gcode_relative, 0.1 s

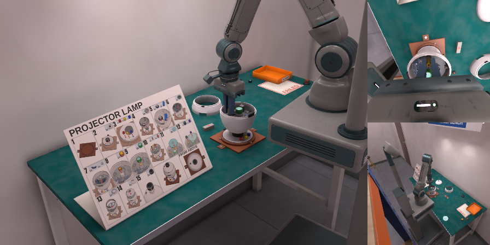R 350 181 134, 0 -1 -100, 98 -19 0, 11. Base. Camera -411 1208 790, 61 -63 -48, -74 -67 -5

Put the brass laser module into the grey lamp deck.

G91 G1 X0.1 Y0.0 Z-2.7 A0.0 B0.0 C0.0 S0.1
